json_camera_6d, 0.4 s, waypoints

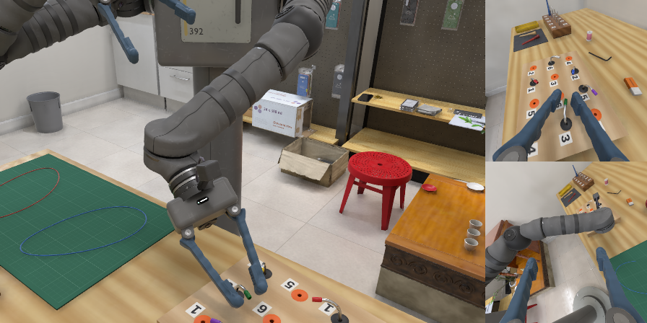R -149 -234 771, 69 72 -7, -69 63 -36, 124. L 6 182 586, 48 83 -29, -87 40 -29, 21. Camera 516, 2 -89 -45
{"right": {"position": [-0.149, -0.234, 0.771], "rotation": [0.217, -0.299, -0.929, -0.687, 0.629, -0.364], "gripper": 0.124}, "left": {"position": [0.006, 0.182, 0.586], "rotation": [0.120, -0.390, -0.913, -0.871, 0.401, -0.285], "gripper": 0.021}}

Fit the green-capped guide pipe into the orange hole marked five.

{"right": {"position": [-0.149, -0.234, 0.771], "rotation": [0.217, -0.300, -0.929, -0.687, 0.629, -0.364], "gripper": 0.124}, "left": {"position": [0.006, 0.182, 0.585], "rotation": [0.120, -0.391, -0.913, -0.871, 0.401, -0.286], "gripper": 0.000}}
